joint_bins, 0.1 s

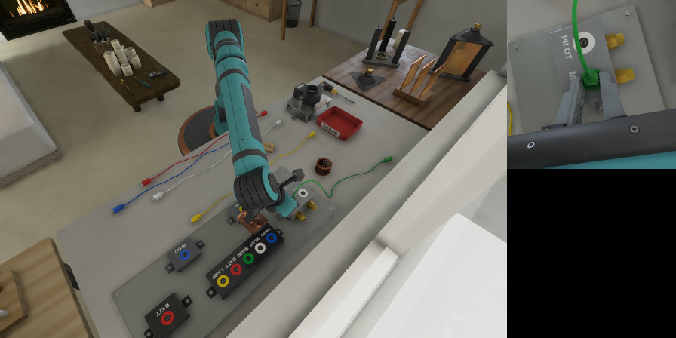R joints 37 26 78 31 94 59, 759 -383 882, 9 57 -81, 99 -15 0, 21. Camera 953 -745 1533, -43 45 -78, 74 67 -1

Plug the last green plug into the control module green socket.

129 127 128 130 126 127 48
